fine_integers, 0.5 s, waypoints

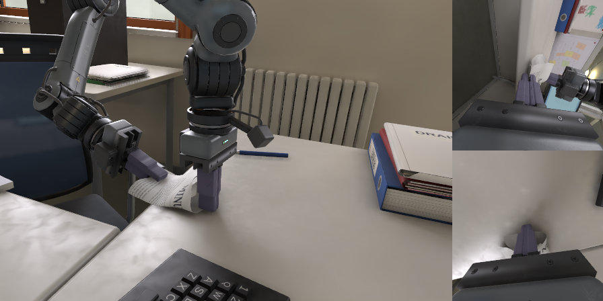R 505 -83 13, 3 -1 -100, -28 -96 0, 0. L 394 -21 11, 90 -26 -36, 34 -10 93, 4. Base. Camera 599 -557 291, -14 92 -36, 98 18 7
50508,-8332,1335,31081,-4403,503,0,39431,-2071,1144,16278,12149,8400,356,0,0,0

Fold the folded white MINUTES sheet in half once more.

50381,-8379,1029,31073,-4435,566,0,38345,-2323,949,16360,12206,8349,504,-9,-8,-5
